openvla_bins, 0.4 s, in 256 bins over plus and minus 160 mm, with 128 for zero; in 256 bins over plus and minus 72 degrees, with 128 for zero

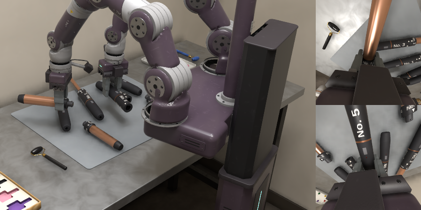R -166 -47 1874, -11 87 47, -85 16 -50, 34. L -316 -4 1719, -7 88 46, 10 -46 88, 34. Base. Camera 1814, 7 -87 -49

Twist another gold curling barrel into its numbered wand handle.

133 131 104 122 170 164 0 124 127 127 127 111 119 1 128 128 128
